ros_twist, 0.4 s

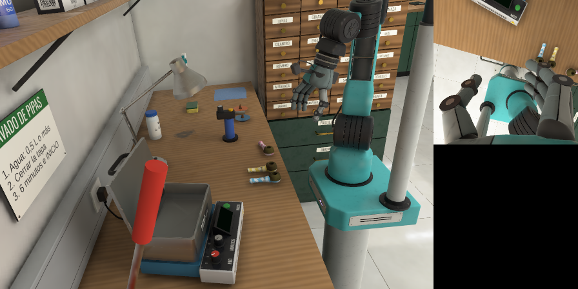R 225 154 360, 34 6 -94, 33 -94 6, 61, tips 0 -42 122, 19 33 123, 0 33 123, -19 33 123. Camera 468 985 740, 1 -88 -48, -100 4 -9

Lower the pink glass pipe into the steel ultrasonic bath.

twist: {linear: {x: 0.048, y: -0.186, z: -0.116}, angular: {x: -0.06, y: -0.06, z: -0.88}}
gripper: {position: 0.046}
thumb: {thumb_x: 0.000, thumb_y: 0.009, thumb_z: 0.001}
index: {index_x: 0.000, index_y: -0.008, index_z: 0.000}
middle: {middle_x: 0.000, middle_y: -0.008, middle_z: 0.000}
ring: {ring_x: 0.000, ring_y: -0.008, ring_z: 0.000}
